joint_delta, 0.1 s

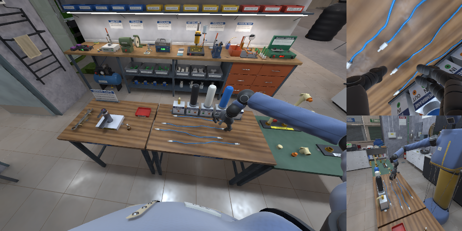R joints 59 57 -72 108 -75 -32 95, 742 -363 105, 29 -2 -96, 75 62 22, 70, tips 0 -54 177, 15 38 167, -15 38 167. Torso joints 844. Base. Camera 136 -5 858, 68 3 -74, 4 -100 0

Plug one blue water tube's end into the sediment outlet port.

R507496494483494518534484t500511493i500494493m500494493 B500500500
